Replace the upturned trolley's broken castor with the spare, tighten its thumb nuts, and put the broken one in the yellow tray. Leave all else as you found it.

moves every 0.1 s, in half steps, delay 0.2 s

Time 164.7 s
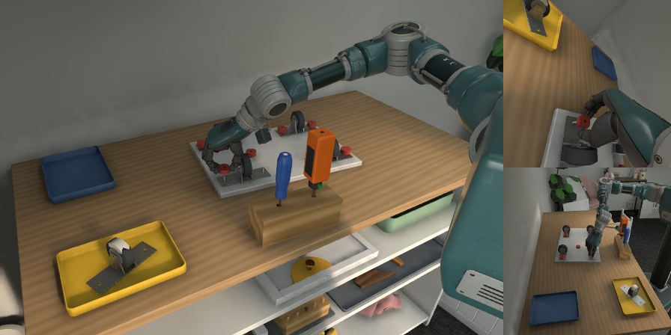C532 R485624446500598521400500498023t515527624i524565625m506565625r490543556l478542551e586554461

hold
R501500498t501510498i499495499m500495498
Rt501514496i499493498m500493497
Rt501516496i499492498m500492497r500500499
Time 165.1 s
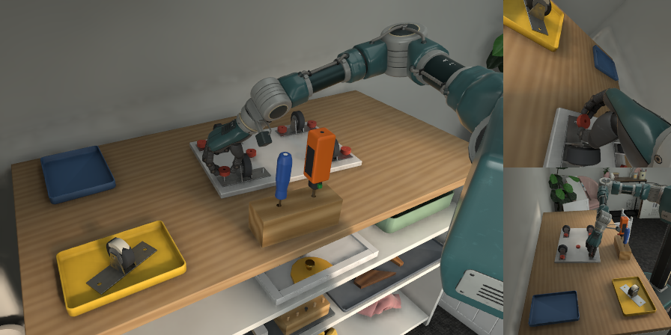C532 R486625446500598521400500498023t515527624i523566625m506565625r490543557l478542551e586554461

hold
Rt501515496
Rt501514496i499493498m499493498
Rt501513497m499494498
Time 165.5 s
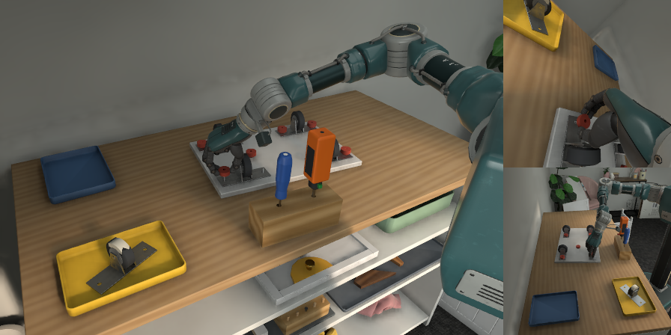C532 R485625446500598521400500499022t515528624i524565625m507565625r490543556l478542551e586555461

Rt501512497i499494498
Rt501511497
Rt501510498i499495499
Rm500495498
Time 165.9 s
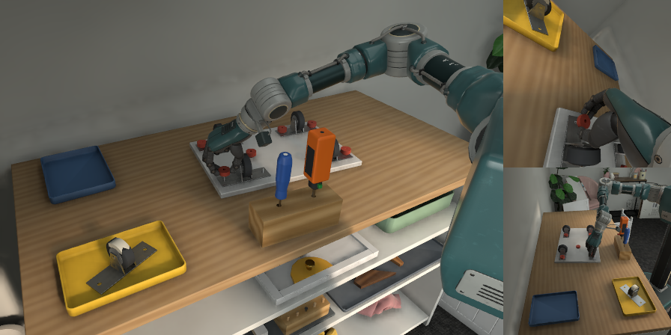C532 R485625446500598521400500498022t515528624i524565625m506565625r490543556l478542551e586555461

R499500497t501511497
R499502497
R499504497t500510498
R501506498t500509498i499495499m500496499
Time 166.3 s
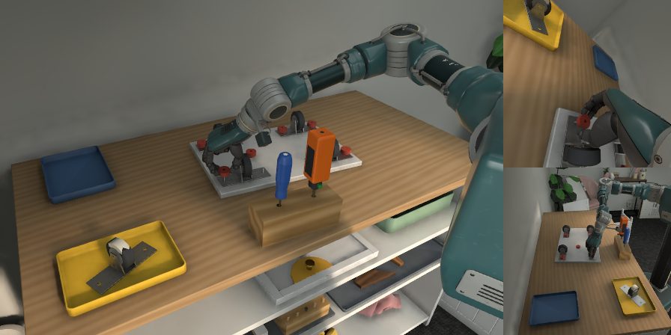C532 R485625446500598521400500499023t516528624i524565625m506565625r490543556l478542551e586555461

R501506496
R501506496
R501506496t500508498i499496499
R501506498t500506499m501497499
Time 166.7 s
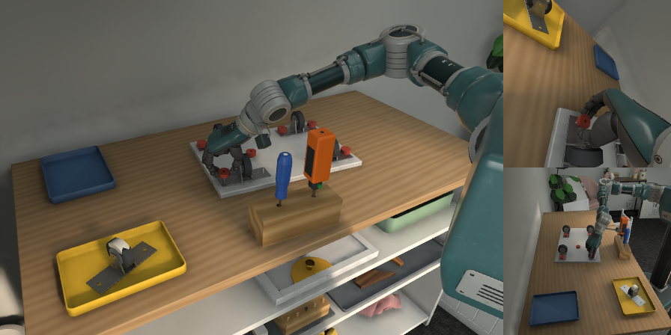C532 R485626446500598521400500498023t515527624i523565625m506565625r490543556l478542551e586555461

R501506498i500497499r500500501
R501506498t500505499l501499501
R501506496i500498499m500498499r500499502
R501506496t501505499l501499502
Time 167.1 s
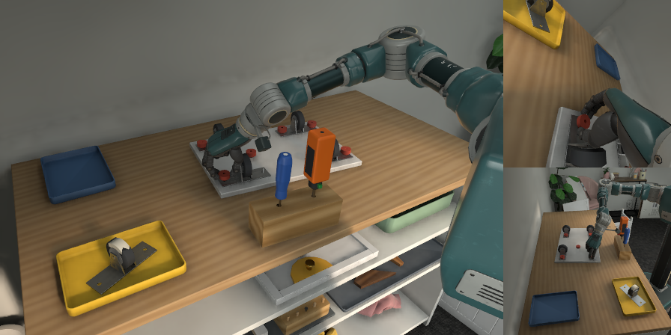C532 R485628446500598521400500498024t515527625i523565625m507565625r490543556l478542551e585556461

R501498498t501506498m500497499r500499502
Ri499497500
Rt501506499
hold
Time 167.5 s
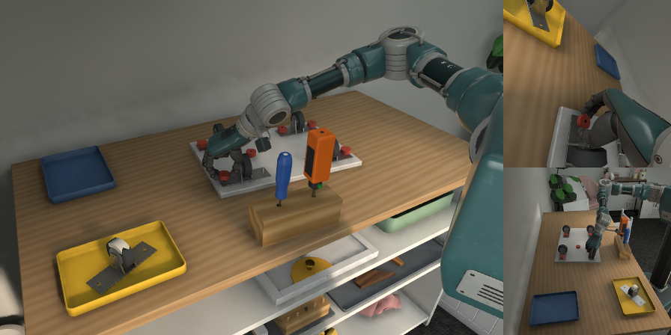C532 R485628446500598521400500499024t515527624i524566625m507565625r490541559l479540553e585556461

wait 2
R501500496500524500500t501508498r499501499l500500499
R502500494500552500500
R500500496500582500500t501506499
R497500497502606501500t502505499e421506472
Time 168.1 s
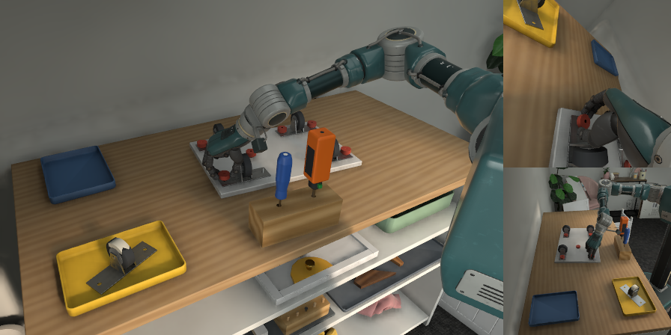C532 R485628446502598520401500511023t515527624i523566626m507566626r490542559l479540553e585557461

R494500498502616501500t502505499i499495499m500495499
R496500499503618499500
R496500499501618498500i500496499e406518449
R498500499501614498500t502505499i500498499m500497499
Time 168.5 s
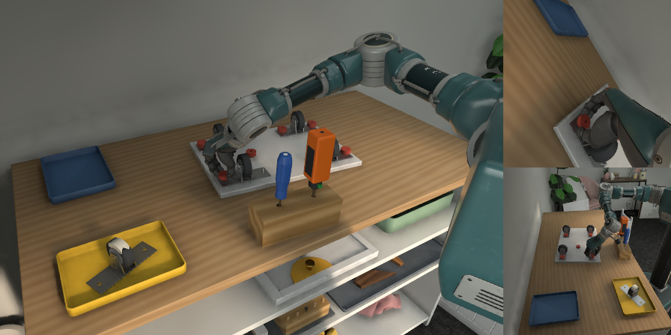C532 R485628446515598513436500577024t515527624i523566626m507566626r490542558l478540553e571559456

R499500497501594498500t500502500i500499500m500499500
R499500497501564498500t500499500i500501500m500501500
R500500496501512498500i499501500m500501500e487498490
R502500494500464500500t500498500i499502500m500502500
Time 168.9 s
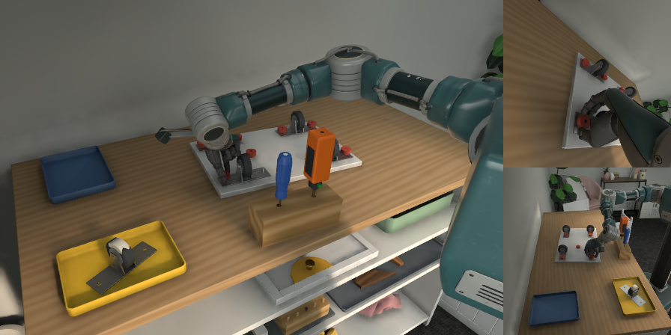C532 R485628446520598499505500600025t514527624i524566626m507567626r490542558l478540553e554563446

R503498493500422500500t500497500i499503500m500502499
R503498493500396500500t500497500i500503500m500503499e573480549
R505500493500384500500e586476550
R506500496500382500500r500500501l500500501e595484549
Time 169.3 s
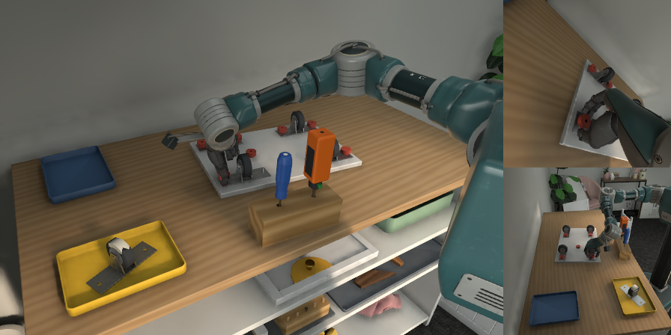C532 R485628445519598506471500596030t514524624i523569626m507570626r490542558l478540553e557562448

R508500497498384499500r500499504l500499504
R505498498497388501500t501504500i501496500m500497500r501498508l501499507
R505502498499406502500t501505500i501494500m500495500l501499506e567498521
R502498501499436502500m500495500r500499504
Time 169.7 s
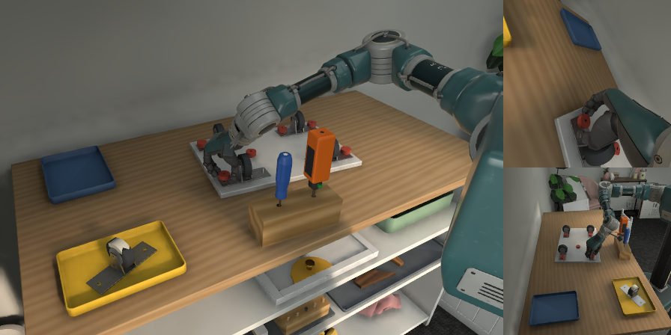C532 R486628445509598519408501540033t514523624i523571626m507571625r490541561l478540555e576558458

R500498500499488502500t501504499i499497499m499498499
R499498497499538502500t501514496i498494497m499494497r500500497l500500498
R497500497500580500500t501517495i498492497m499493497e448506485
R494498500500606500500t502519494i499490497m500491496r500500497l501500497
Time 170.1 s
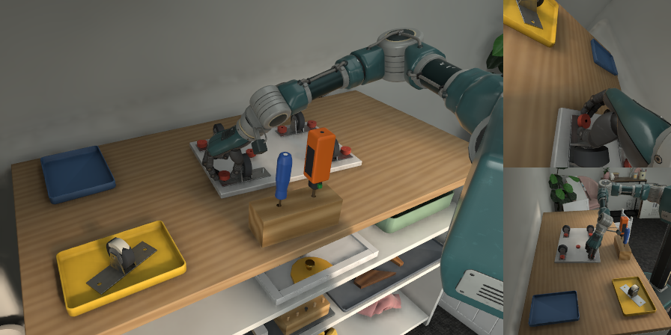C532 R486628446502598521401500511025t515528624i524567626m506568625r490540566l479539560e585557461

R494498500502616501500t503527489i498485495m500486494r500500497l501501497e405508462
R495496502502618501500t504530488i498484495m500486494r500500497
R497496503503620499500i498483495m500485494r500500497l500500498e404518449
R497496503501616498500t503523492i498488497m500488496l500500499
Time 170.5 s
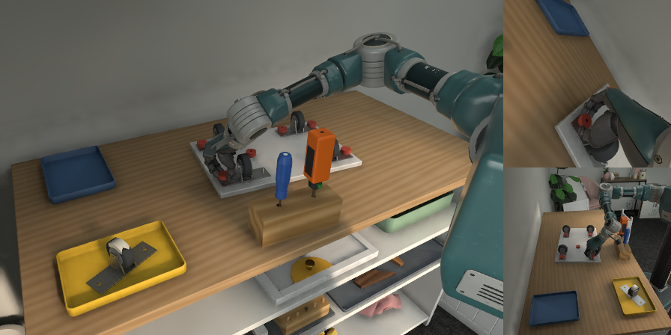C532 R485629445515598513435500576021t514530623i524566625m506567624r490540562l479540556e570559456

R497496501503594499500t501508498i499496499m500496499r500500501
R500496500503562499500t500500499i499501500m499501500l500500501e457510468
R501496496500500500500t500499500i500502500m499501500
R502496494500438500500t500499500i500502500m500502500
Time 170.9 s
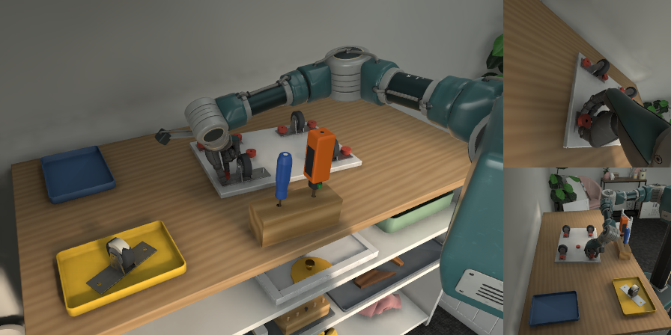C532 R485629446520598499504500600023t514529624i524566625m507568625r490540561l479540555e554564446

R504496495500402500500t500499500i500502499
R505500493500388500500e578478548
R505500493500384500500e590482549
R506500496500384500500i500499500m500499499e595486543
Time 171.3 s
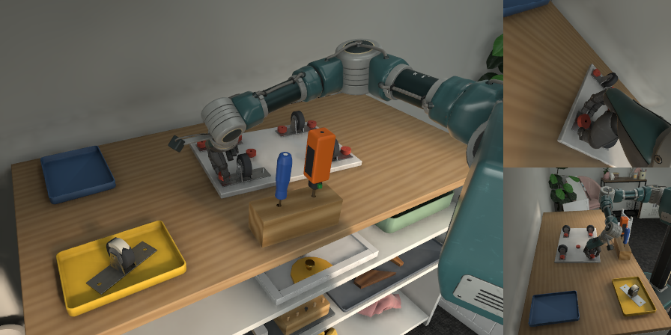C532 R485628446518598508459500591027t514527624i524568625m506570625r490540562l479540556e560561450

R508504497500388500500
R505500498499394502500t501500501i499502501m500499501r500500504l500499504
R503496499499422504500t501503500i499500500m500499500e556490516
R501498498499454502500t504527491i498488497m499488496r500501502l500500501
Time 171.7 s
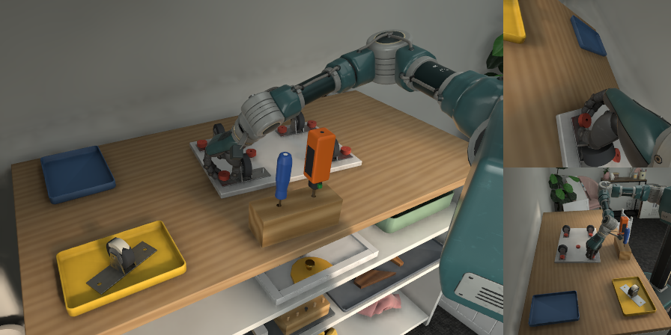C532 R486629446507598520404500530027t514527624i524569625m506570624r490540562l479540556e578558459

R499498497500478500500t507546476i497476492m499477489r500500497l501501498
Rt506545475i497477492m499477489
Rt506545473i497477491m499477489r500500497l501501497
Rt506542477i498479493m500479491r500500497
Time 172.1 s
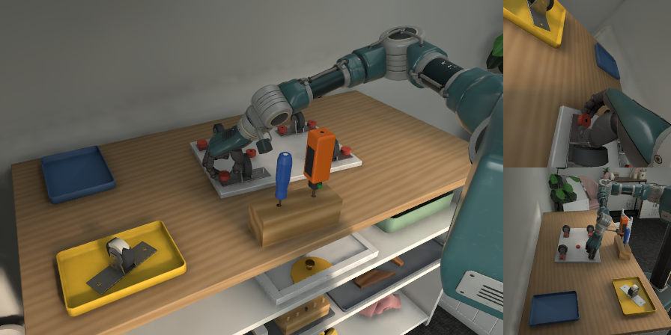C532 R486628446499598522400500498021t515531623i523566624m506567624r491540563l479540557e586556461

R498498499499502502500t504536482i499482494m501483493l500500498
R496498499499520502500t502529488i499486496m503487495r499500497l500500498
R495498496498546499500t500522492i498490497m500490496l500500498
R495500496499576497500t500515495i498494498m501493497r500501497l500501498
